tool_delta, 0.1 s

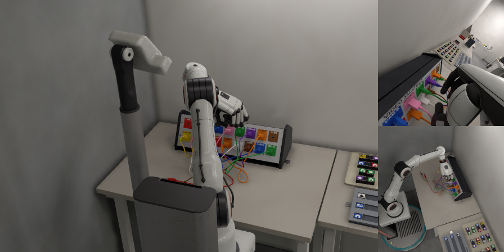R 111 1004 1719, 3 100 1, 96 -2 -26, 13, tips 25 42 155, 25 92 157, 9 62 105, -14 57 92, -31 57 81. Base. Camera 1178, -3 50 87, 100 7 0

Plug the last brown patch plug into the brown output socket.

R474471492491511476499t500500500i500500499m500500500r500500501l500500502 B500500500
